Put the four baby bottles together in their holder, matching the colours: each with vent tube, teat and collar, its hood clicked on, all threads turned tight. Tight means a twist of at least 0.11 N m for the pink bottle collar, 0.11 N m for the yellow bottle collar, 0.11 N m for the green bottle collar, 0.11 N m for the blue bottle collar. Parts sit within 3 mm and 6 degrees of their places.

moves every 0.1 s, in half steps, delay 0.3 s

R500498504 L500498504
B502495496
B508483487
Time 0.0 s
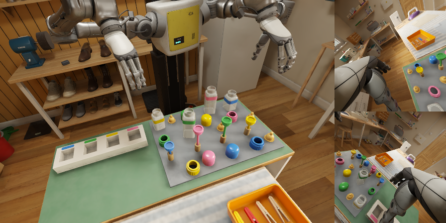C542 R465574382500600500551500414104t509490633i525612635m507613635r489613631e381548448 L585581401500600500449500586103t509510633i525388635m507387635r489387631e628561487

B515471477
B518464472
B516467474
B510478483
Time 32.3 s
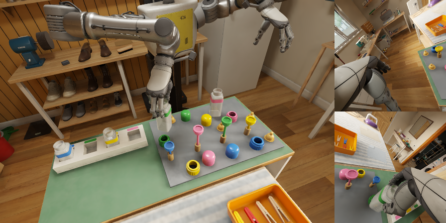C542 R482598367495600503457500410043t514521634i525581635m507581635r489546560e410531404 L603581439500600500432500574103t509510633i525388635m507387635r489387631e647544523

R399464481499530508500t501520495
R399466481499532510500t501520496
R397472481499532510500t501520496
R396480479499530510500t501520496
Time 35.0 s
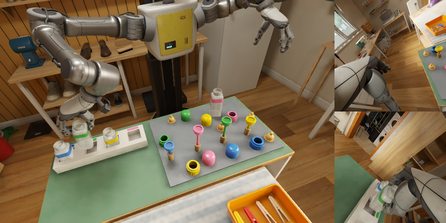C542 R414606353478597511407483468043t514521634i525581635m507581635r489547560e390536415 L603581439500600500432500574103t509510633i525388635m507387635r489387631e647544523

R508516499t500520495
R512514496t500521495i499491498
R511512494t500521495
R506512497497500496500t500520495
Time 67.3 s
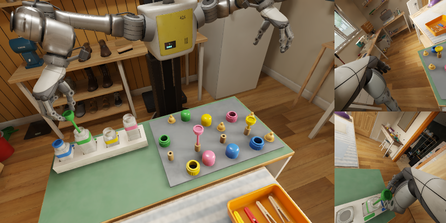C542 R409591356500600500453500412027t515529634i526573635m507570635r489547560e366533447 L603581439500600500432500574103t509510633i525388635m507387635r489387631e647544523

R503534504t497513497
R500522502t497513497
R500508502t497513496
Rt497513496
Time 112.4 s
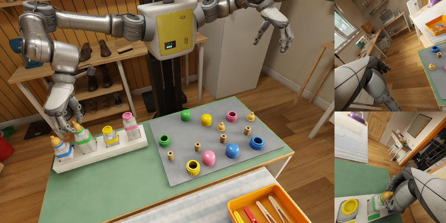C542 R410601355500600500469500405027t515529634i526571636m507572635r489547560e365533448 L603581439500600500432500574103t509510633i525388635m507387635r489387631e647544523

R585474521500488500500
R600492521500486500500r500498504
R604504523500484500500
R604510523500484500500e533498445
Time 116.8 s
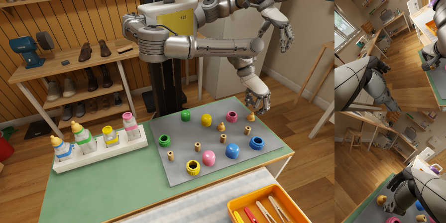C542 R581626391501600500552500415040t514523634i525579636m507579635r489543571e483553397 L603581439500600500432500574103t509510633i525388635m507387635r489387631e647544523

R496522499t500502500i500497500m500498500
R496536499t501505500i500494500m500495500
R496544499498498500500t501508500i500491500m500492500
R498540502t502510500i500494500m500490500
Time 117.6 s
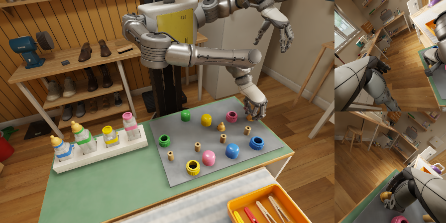C542 R580636391500600500553500415021t515532634i526570636m507569635r489543571e484559398 L603581439500600500433500574103t509510633i525388635m507387635r489387631e647544523

Rt501511496i499497498m499496498r500500497
R498496500t501510498r500500497
R498482502t501509498i500496499r500500497
R494466501t501509498r500500497
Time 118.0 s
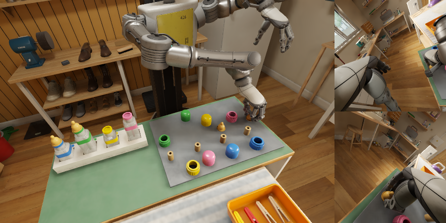C542 R580637391500600500553500415020t516532634i525568635m507569635r489544569e484559398 L603581439500600500432500574103t509510633i525388635m507387635r489387631e647544523

R477442497500506500500t500508498r500500497
R457424494500512500500
R434424491500514500500t500509497i499496499m500495498r500501497
R416434487500516500500t501511497i499495499m500494498r500501497
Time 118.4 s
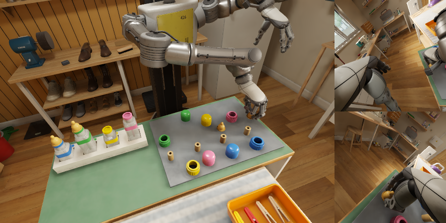C542 R580633390500600500552500415020t516533634i526568635m506569635r489543566e483557397 L603581439500600500433500574103t509510633i525388635m507387635r489387631e647544523

R403446483500518502500t501512497i499494499r500501497
R397456481502518502500t501513497m500493498r500501498
R392466480502518502500t501513497
R391472482500518502500t501512496i499494498r500502499
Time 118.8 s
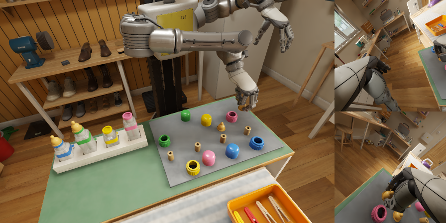C542 R565618388501600499542499409019t516533633i526568635m506569635r489544562e472547395 L603581439500600500433500574103t509510633i525388635m507387635r489387631e647544523

R389476482500518502500t500512496m500493497
R388478480500518502500t500512496
R388478480500518502500t500512496
R388478480500518502500t500513497
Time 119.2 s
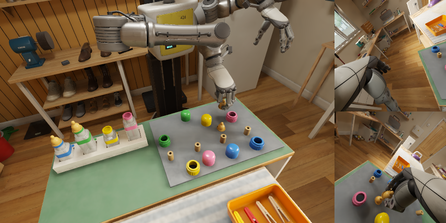C542 R543611384501600499530499405019t516533634i526568635m506568635r489546560e453540393 L603581439500600500433500574103t509510633i525388635m507387635r489387631e647544523

R390478480502518502500t500513497
R390478480502518502500t500513497
R391478482500518502500t500513496
R391478482500518500500t500513496
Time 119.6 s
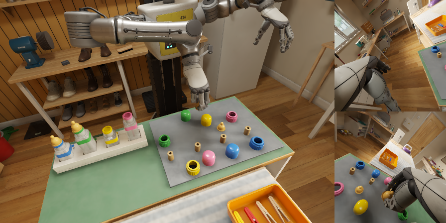C542 R519606379500600499517499402019t516533634i526568635m506568635r489547560e432536396 L603581439500600500433500574103t509510633i525388635m507387635r489387631e647544523

R391478482500518500500t500513496
R391478482500518502500t500513496
R393478482500518502500t500513496
R393478482500518502500t500513496
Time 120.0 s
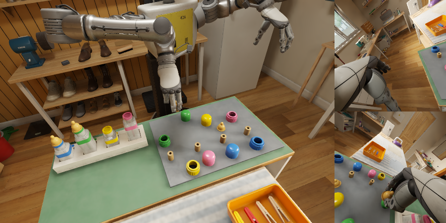C542 R493601374501600500503500400019t516533634i526568635m506568635r489547560e406534405 L603581439500600500433500574103t509510633i525388635m507387635r489387631e647544523

R392478480500518502500t500513496
R393480482500518500500t500513496
R393486482500518500500t500513496
R393490482500518502500t500513496
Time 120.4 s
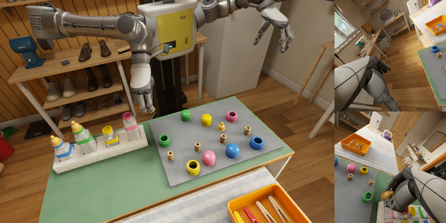C542 R470597369500600500489500401019t516533634i526568635m506568635r489547560e388533418 L603581439500600500433500574103t509510633i525388635m507387635r489387631e647544523

R393500482500518502500t500512496
R399516483500518500500t500512496
R416538487500516500500t500513497
R438554490498512502500t500513497
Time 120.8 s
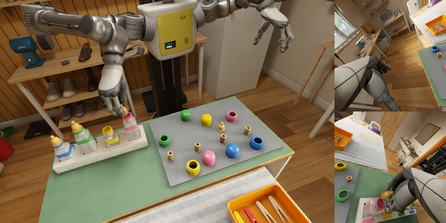C542 R446595365500600500476500403019t516533634i526568635m506568635r489547560e375533431 L603581439500600500433500574103t509510633i525388635m507387635r489387631e647544523

R467550494498508502500t500513497
R488538500t500513496
R498518502t500513496
Rt500513496
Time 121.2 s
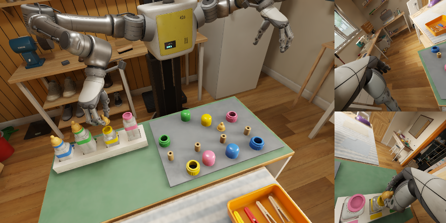C542 R432604362500600500467500405019t516533634i526568635m506568635r489547560e371534437 L603581439500600500432500574103t509510633i525388635m507387635r489387631e647544523

Rt500513496
Rt500513496
Rt500513496i498494498
Rt500513496
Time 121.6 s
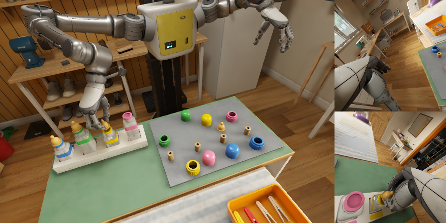C542 R432608362500600500467500406019t516533634i526568635m506568635r489547560e371535436 L603581439500600500433500574103t509510633i525388635m507387635r489387631e647544523

R503498504t500513496
R505498505t499509497i499495499m500495498
Rt499508498i500496499
Rt499508498
Rt499509498
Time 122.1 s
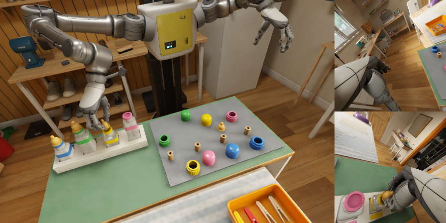C542 R432608362500600500467500406019t516533634i525568635m506568635r489547560e371535436 L603581439500600500432500574103t509510633i525388635m507387635r489387631e647544523

Rt499509498m500496499
R502498502t499509498
R500504502t499509497
R498508500t499509498
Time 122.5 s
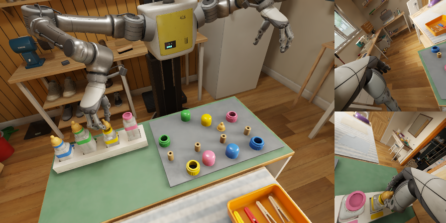C542 R432608362500600500467500406020t516532634i526568635m507568635r489547560e371535436 L603581439500600500432500574103t509510633i525388635m507387635r489387631e647544523

R498510502498500498500t499509498m500495498
R500512502t499509498
R501510504500500500500t499509498
R500508502t499509498
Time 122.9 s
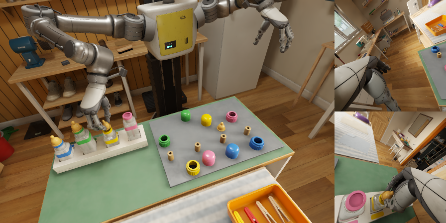C542 R432609362500600500467500406020t516532634i526568635m507569635r489547560e371535436 L603581439500600500432500574103t509510633i525388635m507387635r489387631e647544523

Rt499509497i499496499
Rt499510497
Rt499511497i499495499m500495498
Rt499511497
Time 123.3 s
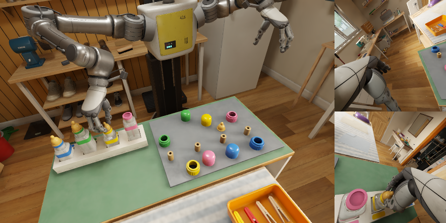C542 R432612362500600499467499406020t516532634i526568635m507568635r489547560e372536435 L603581439500600500432500574103t509510633i525388635m507387635r489387631e647544523

Rt499507498i499497499m500497499
Rt500502500i500499500m500499500
R500498502t500499500i500501500m500501500
Ri500501500
Rt500499500i500501500m500501500
Ri500502500m500501500
R501494504t499497500i500504500m500504500
R501480504t499493500i500508500m500508500r500498504
R508464503i500507500r500499505
R527446505500498500500r500499506
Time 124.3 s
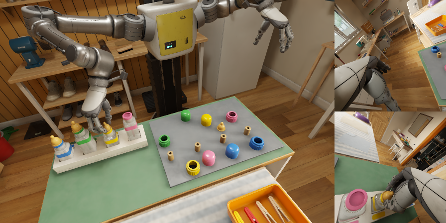C542 R432612362500600499467500406024t515530634i526570635m507570635r489547560e372536435 L603581439500600500432500574103t509510633i525388635m507387635r489387631e647544523

R550440510t500499500r500499506e521486477
R576450514500496500500r500499505
R597468516r500499504
R605490516500496502500
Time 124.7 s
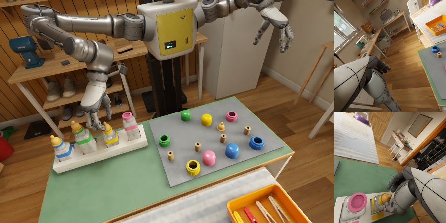C542 R436603363501600499467500405038t514523634i526578635m507578635r489545566e373534434 L603581439500600500432500574103t509510633i525388635m507387635r489387631e647544523

R607502516500496500500t500499500i500501500m500501500
R605508516500496500500
R603512517500494500500i500501500m500501500e586502430
R605516518e590502434
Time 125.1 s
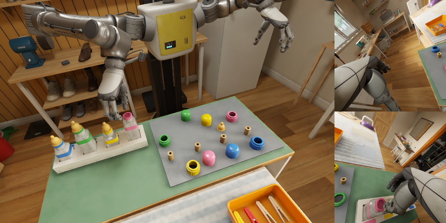C542 R457598366500600499470499405038t514523634i526578635m507578635r489544571e386533420 L603581439500600500432500574103t509510633i525388635m507387635r489387631e647544523

R603518519500496500500e595504439
R605516516500496500500
R603516517500496498500
R603518517500494498500
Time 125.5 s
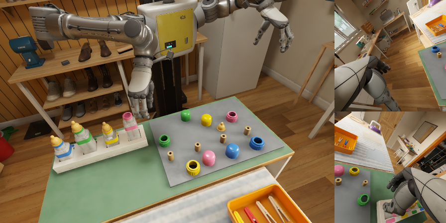C542 R479601369500600499473499404040t514523634i526579635m507579635r489544571e404533406 L603581439500600500432500574103t509510633i525388635m507387635r489387631e647544523

R603518517
R603516517500496500500
R603518517500496500500
R603520517500496498500
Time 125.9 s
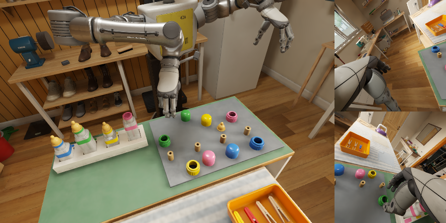C542 R502606372500600500476500403040t514522634i526579635m507579635r489544571e426536397 L603581439500600500432500574103t509510633i525388635m507387635r489387631e647544523

R601522517500494498500
R597528515
R591538514500496498500
R576552512498496498500
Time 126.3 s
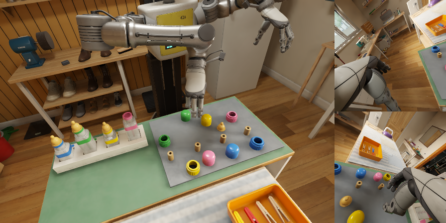C542 R522609375500600500478500402040t514522634i526579635m507579635r489544571e443539393 L603581439500600500432500574103t509510633i525388635m507387635r489387631e647544523

R556558509498496498500
R527550505
R504534501
R496514501
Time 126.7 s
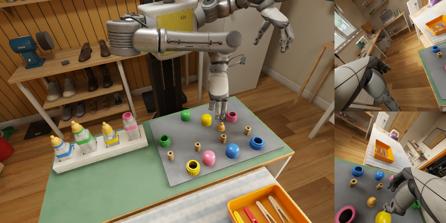C542 R544620378499600500482500402040t514522634i526579635m507579635r489544571e467548393 L603581439500600500432500574103t509510633i525388635m507387635r489387631e647544523

R496502501
hold
hold
hold
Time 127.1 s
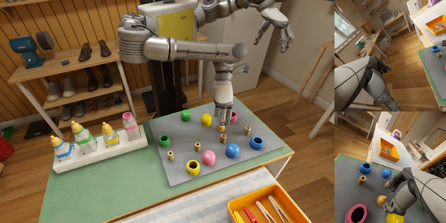C542 R546626378500600500482500402040t514522634i526579635m507579635r489544571e468550393 L603581439500600500433500574103t509510633i525388635m507387635r489387631e647544523

hold
R494500501
R492500501
hold
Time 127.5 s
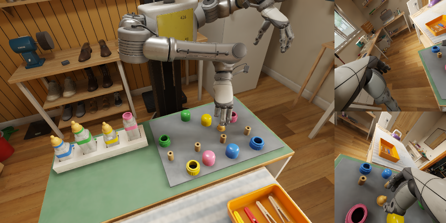C542 R546626378500600500482500402040t514522634i526579635m507579635r489544571e468550393 L603581439500600500432500574103t509510633i525388635m507387635r489387631e647544523

hold
R498498500
hold
R498504500
R498514500
R498528502t501504500i500496500m500497500
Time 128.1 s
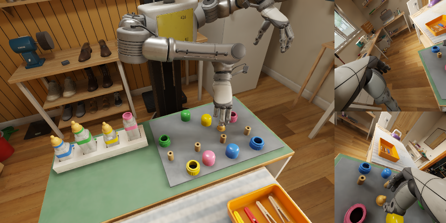C542 R546626378500600500482500402040t514522634i526579635m507579635r489544571e467550393 L603581439500600500432500574103t509510633i525388635m507387635r489387631e647544523

R498540502t501507500i500493500m500493500
R498542500t502510500i500490500m500490500
R496534501t502509500i500495500m500490500
R496520503t500503500i500494500m500495500
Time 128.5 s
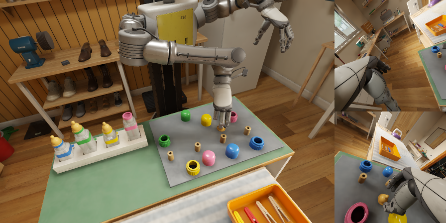C542 R546631378500600500482500402036t514525634i526577635m507577635r489544571e468553393 L603581439500600500432500574103t509510633i525388635m507387635r489387631e647544523

Rt500498500i500498500m500499500
Rt500504499i499497499m500498499r500500499
R498500500t501510497i499496498m500496498r500500497
Rt501507498i500498499m500498499
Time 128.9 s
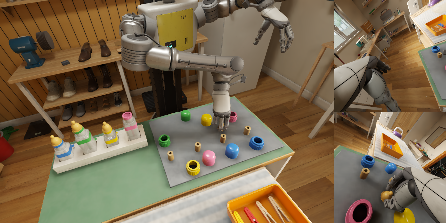C542 R546637378500600500482500402022t515531634i526569636m507568636r489544571e469557393 L603581439500600500433500574103t509510633i525388635m507387635r489387631e647544523

Rt500507498i500497499m500498499r500500497
R498496500t500508498i499495499m500497499r500500497
R496484501t500508498r500500497
R492468499t501509498m500496499r500500497
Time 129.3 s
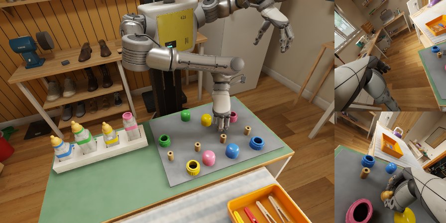C542 R546637378500600500482500402020t516532634i526569635m507567635r489544568e469557393 L603581439500600500432500574103t509510633i525388635m507387635r489387631e647544523

R474446499t501509498r500501497
R451430498
R427430496t501509498i499494499r500501497
R410438494t501511497i499493498m500495498
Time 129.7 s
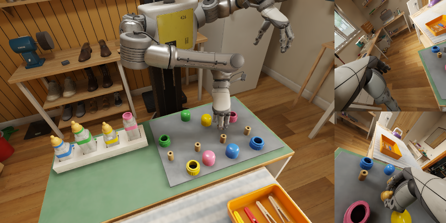C542 R544631378500600500482500402019t516533634i526569635m507567635r489544564e466553393 L603581439500600500433500574103t509510633i525388635m507387635r489387631e647544523

R402448491502500502500t501512497r500501498
R398456491t501513497i499493498
R396458491t501513497r499501499
R394460494t501513497
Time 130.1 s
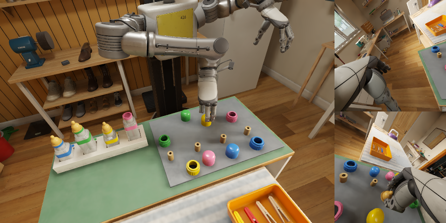C542 R526618376500600500483500402019t516533634i526568635m507567635r489545561e447543392 L603581439500600500433500574103t509510633i525388635m507387635r489387631e647544523

R394462494t501512496
R396462491t501512496
R396462491t501512496
R396462493t501512497
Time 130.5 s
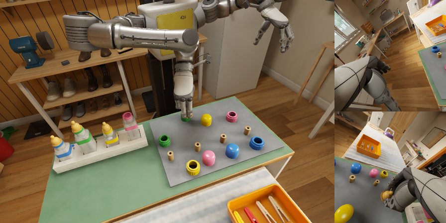C542 R504609375500600500483500402018t516533634i526569636m507567635r489546560e424537397 L603581439500600500433500574103t509510633i525388635m507387635r489387631e647544523

R396462493t501512497
R398462491t501512497e407484563
R398462491t501512497e410482570
R398466493t501512497
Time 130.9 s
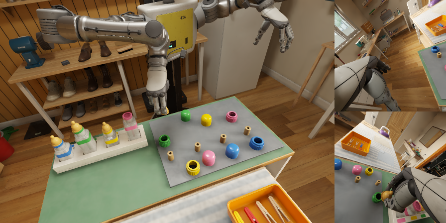C542 R482601372500600500483500402018t516533634i526569636m507567635r488546560e401533408 L603581439500600500433500574103t509510633i525388635m507387635r489387631e647544523

R406480494t501512497
R421494494t501512497
R449510497t501512497
R478518501t501512496
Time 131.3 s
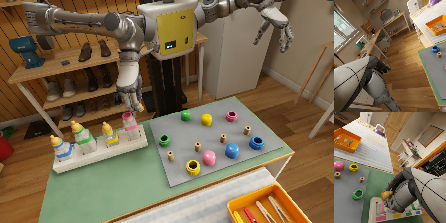C542 R463595371500600500483500402018t516533634i526569636m507567635r488546560e386531420 L603581439500600500433500574103t509510633i525388635m507387635r489387631e647544523

R496514501t501512496
R500504502t501512497i499492498
Rt501512497
Rt501510497i499493498
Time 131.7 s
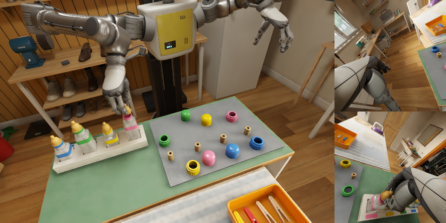C542 R453598370500600500483500402018t516533634i526569636m507567635r488546560e378532429 L603581439500600500432500574103t509510633i525388635m507387635r489387631e647544523

Rt500508498i499495498m500497499
Rt500508498
R502498502t500508498
R504498503t501509498
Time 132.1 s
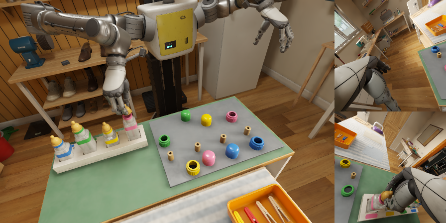C542 R453598370500600500482500402019t516533634i526568635m507567635r488546560e378532429 L603581439500600500433500574103t509510633i525388635m507387635r489387631e647544523

hold
hold
hold
R496506503498500502500
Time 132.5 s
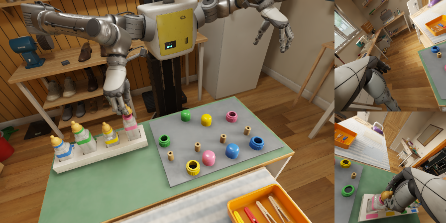C542 R454598370500600500482500402019t516533634i526569635m507567635r488546560e378532428 L603581439500600500432500574103t509510633i525388635m507387635r489387631e647544523

R496512503497500504500
R499512504497500504500
R499510504
hold
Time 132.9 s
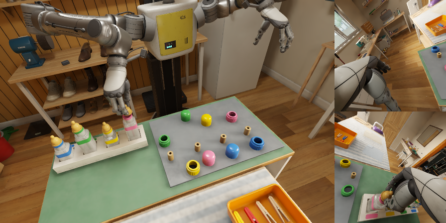C542 R453599370499600500483499402019t516533634i526569635m507567635r488546560e378533428 L603581439500600500433500574103t509510633i525388635m507387635r489387631e647544523

hold
R500500502t501511497i499493498m499496498
Rt501509498i499494499m499497499
Rt501509498
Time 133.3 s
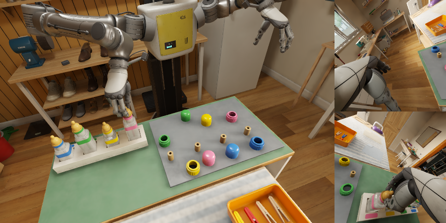C542 R453601370497600498483498402019t516533634i526569635m507567635r488546560e379533428 L603581439500600500432500574103t509510633i525388635m507387635r489387631e647544523

R500498502t501511497i498493499m500496499
R500492502t501512497i498492498m500495498
R500484502t501512496
R498480502t501508498i499494498m500498499
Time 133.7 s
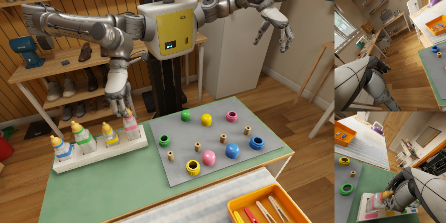C542 R453601370497600498483498402018t516533634i526569636m506566635r488546560e379533427 L603581439500600500432500574103t509510633i525388635m507387635r489387631e647544523

R498480502t501508498
R500486502t501508498
Rt501508498
hold
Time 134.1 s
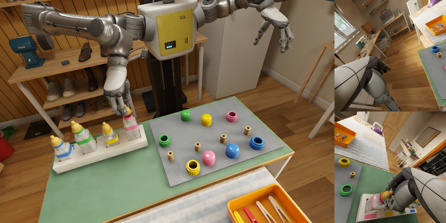C542 R453598370497600498483498402019t516533634i526569636m506566635r488546560e378532428 L603581439500600500433500574103t509510633i525388635m507387635r489387631e647544523

hold
R498506502494500503500
R496514503490500503500
R498514502492500503500
R500512502
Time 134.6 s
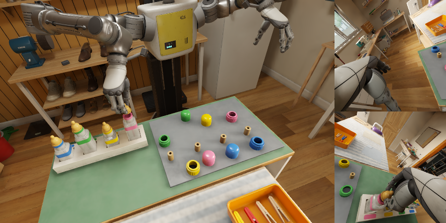C542 R453597370497600498483497402019t516533634i526569636m506566635r488546560e378532428 L603581439500600500432500574103t509510633i525388635m507387635r489387631e647544523

R500512502t500508498
R501510504t500508498
Rt500508498
Rt500508498
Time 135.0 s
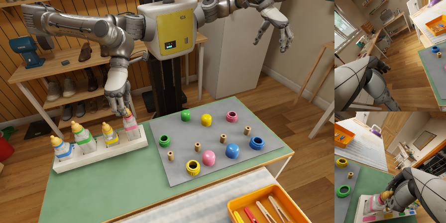C542 R453601370495600494483493402019t516533634i526569636m506566635r488546560e379533427 L603581439500600500432500574103t509510633i525388635m507387635r489387631e647544523

Rt500508498
Rt500508498
Rt500506499i499495499m500499500
Rt500502500i500498500
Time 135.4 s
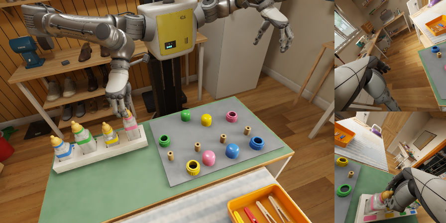C542 R453602370495600494483493402019t516533634i526569636m506566635r488546560e379533427 L603581439500600500432500574103t509510633i525388635m507387635r489387631e647544523

R498498502t500499500i500501500m500501500
hold
R500498502i500501500m500501500
Rt500499500i500501500m500501500
R500496502t500497500i500503500m500503500
R502486502t499493500i500506500m500508500r500499503
